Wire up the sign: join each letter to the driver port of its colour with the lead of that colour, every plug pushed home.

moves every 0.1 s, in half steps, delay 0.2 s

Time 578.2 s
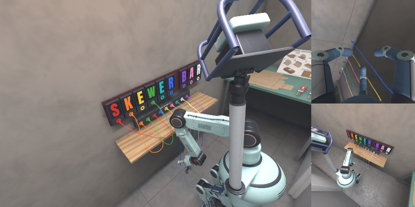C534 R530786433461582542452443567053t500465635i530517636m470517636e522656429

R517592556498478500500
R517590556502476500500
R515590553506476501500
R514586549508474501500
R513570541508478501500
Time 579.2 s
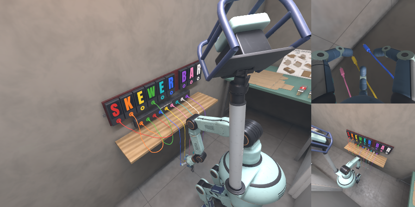C534 R537827457450581530430442542053t500465635i530517636m470517636e555692456

R500500500
R495502503t500505497i496497497m505497497
R487504506
R474508510i496498498
R461514514i497499499m504498499
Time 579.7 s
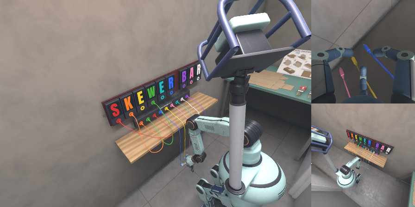C534 R536828458450581530430442542048t500468634i528516634m472516634e555692456

R461518516t500501500i496498500
R469522513502500500500t500501500
R483524507i495497498m504498498
R491524505t500511495i484491491m516491491
R496520501t500505498i494497497m505497497
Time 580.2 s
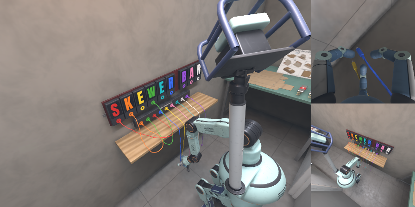C534 R527833461450581530430441541039t500471632i523513633m477513632e551694452

R498516502t500510496i490494494m510494495
R500510502t500497503i509505505m491505505
R500504500
Rm491505505
hold
